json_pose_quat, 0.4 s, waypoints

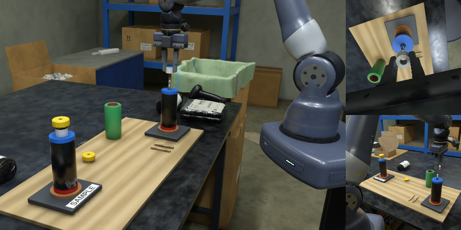R 362 -386 259, 0 1 -100, -79 61 1, 26. Base. Camera 715 761 509, -29 -90 -33, -95 30 3
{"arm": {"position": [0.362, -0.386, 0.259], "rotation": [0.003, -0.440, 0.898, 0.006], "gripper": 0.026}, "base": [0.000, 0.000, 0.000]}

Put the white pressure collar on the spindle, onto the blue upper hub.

{"arm": {"position": [0.361, -0.387, 0.251], "rotation": [0.000, -0.438, 0.899, 0.004], "gripper": 0.000}}
